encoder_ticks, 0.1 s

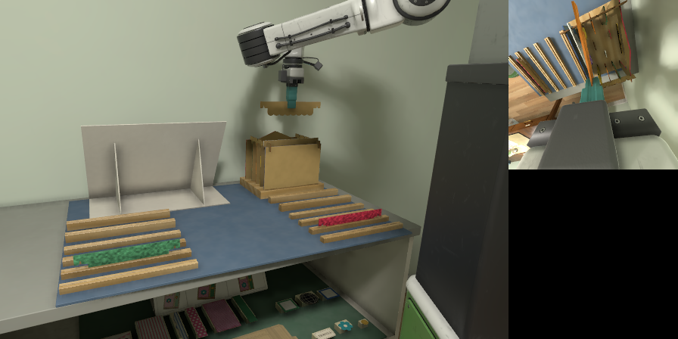R joints -75 73 80 92 -74 -101 -121, 766 226 319, 0 -1 -100, 96 28 -1, 1. Torso joints 593. Base. Camera -505 316 427, 96 2 -26, 3 -100 3
1196,2882,2954,3098,1208,903,677,1,593,0,0,2048

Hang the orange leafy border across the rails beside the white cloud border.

1206,2853,2956,3063,1247,921,598,0,593,0,0,2048
